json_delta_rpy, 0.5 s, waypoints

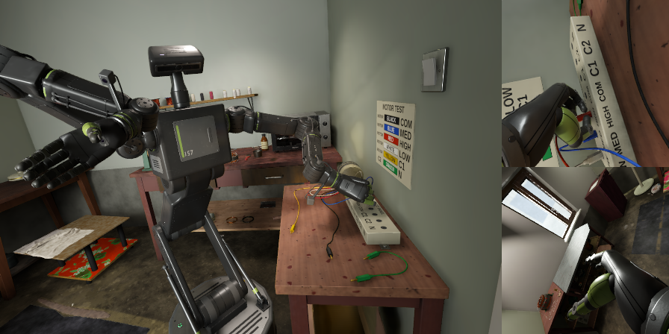R 409 -401 402, 89 -44 -13, -46 -84 -28, 96, tips 15 -12 123, 21 106 124, 4 106 125, -13 107 122, -28 104 102. L 546 380 48, 17 79 -58, -97 24 4, 1, tips 18 -34 108, 19 -55 107, 6 -45 62, -10 -43 56, -22 -42 50. Base. Camera 908 -408 449, -76 59 -27, 64 76 -13

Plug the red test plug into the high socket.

{"right": {"position": {"x": 0.0, "y": 0.1, "z": -0.1}, "index": {"index_x": 0.0, "index_y": -0.1, "index_z": 0.0}, "ring": {"ring_x": 0.0, "ring_y": -0.1, "ring_z": 0.0}}, "left": {"position": {"x": -3.5, "y": -19.4, "z": 7.1}, "rotation": {"roll": -0.4, "pitch": -0.6, "yaw": 0.0}, "grip": 0.13, "thumb": {"thumb_x": 0.0, "thumb_y": 7.4, "thumb_z": -0.6}, "index": {"index_x": -1.3, "index_y": -9.5, "index_z": 0.0}, "middle": {"middle_x": 0.0, "middle_y": 1.0, "middle_z": 7.7}, "ring": {"ring_x": 0.0, "ring_y": 1.6, "ring_z": 4.1}, "little": {"little_x": 0.5, "little_y": 2.1, "little_z": 3.6}}, "base": {"forward": -0.7, "left": 0.6, "turn_left": 0.0}}
